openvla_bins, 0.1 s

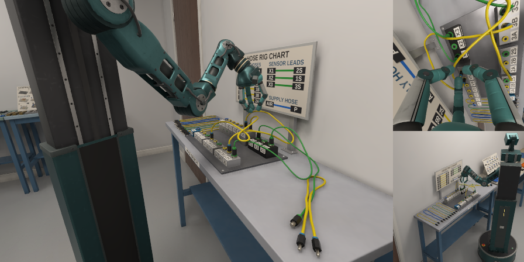R 225 -92 791, 25 91 33, -84 4 54, 19, tips 0 -18 153, 15 9 152, -15 9 153. Base. Camera 1230, -6 -95 -30

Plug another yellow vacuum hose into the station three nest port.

124 119 123 129 130 123 32 128 128 128 128 128 128 128 128 128 128 128 128
